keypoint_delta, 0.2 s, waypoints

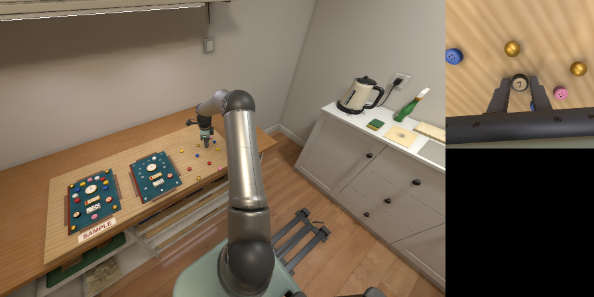R -95 669 692, 0 100 0, -1 0 100, 29. Base. Camera 700, 0 72 70, 100 0 0

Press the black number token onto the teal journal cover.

R499486500502500529503500471 B500500500
